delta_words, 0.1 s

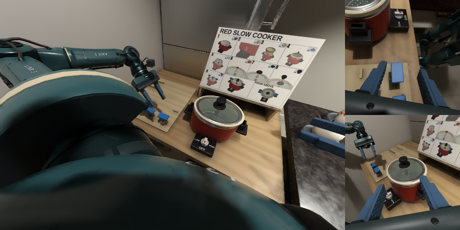R 329 224 153, -51 31 80, 84 0 54, 60. L -67 345 393, 51 71 -48, -70 2 -72, 55. Base. Head 50 49. Camera 503, 0 75 66, 100 0 0

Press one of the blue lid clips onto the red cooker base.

R right 0 L left 5 down 29 away 2 tipnear 3 ccw 8 tipright 3 B500500500
